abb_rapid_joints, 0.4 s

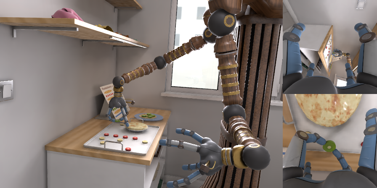R joints 30 63 -105 80 65 -72 8, 687 -102 58, 0 0 -100, 66 75 0, 38, tips 0 -31 163, 135 0 167, 0 27 162, -134 0 167. L joints 25 -14 64 96 88 -107 131, 239 561 143, 92 -31 -25, 39 62 67, 195, tips 0 110 179, 110 0 179, 0 -110 179, -110 0 179. Torso joints 518. Base. Camera 213 1417 512, 20 -97 -16, -98 -21 5
T_ROB_R: MoveAbsJ [30.3,63.1,-104.7,79.7,64.6,-72.4,8.4], vmax, fine, tool0;
T_ROB_R: g_MoveTo 38.1;
T_ROB_R: Set_thumb [0.0,-30.7,162.7];
T_ROB_R: Set_index [134.5,0.1,166.7];
T_ROB_R: Set_middle [0.0,27.0,162.2];
T_ROB_R: Set_ring [-134.0,0.0,166.6];
T_ROB_L: MoveAbsJ [25.4,-14.5,64.1,95.9,87.7,-106.6,130.8], vmax, fine, tool0;
T_ROB_L: g_MoveTo 195.4;
T_ROB_L: Set_thumb [0.0,109.7,178.9];
T_ROB_L: Set_index [109.7,0.0,178.9];
T_ROB_L: Set_middle [-0.4,-110.0,178.8];
T_ROB_L: Set_ring [-109.8,0.0,178.8];
Set_torso [518.3];
Set_base [0.0,0.0,0.0];

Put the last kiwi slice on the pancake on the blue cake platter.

T_ROB_R: MoveAbsJ [30.7,63.7,-104.2,80.9,65.0,-73.4,8.8], vmax, fine, tool0;
T_ROB_R: g_MoveTo 34.4;
T_ROB_R: Set_thumb [0.0,-29.3,162.6];
T_ROB_R: Set_index [134.9,0.1,166.5];
T_ROB_R: Set_middle [0.0,25.2,161.5];
T_ROB_R: Set_ring [-134.1,0.0,166.6];
T_ROB_L: Set_middle [0.0,-109.8,178.8];
Set_base [0.1,0.0,0.0];
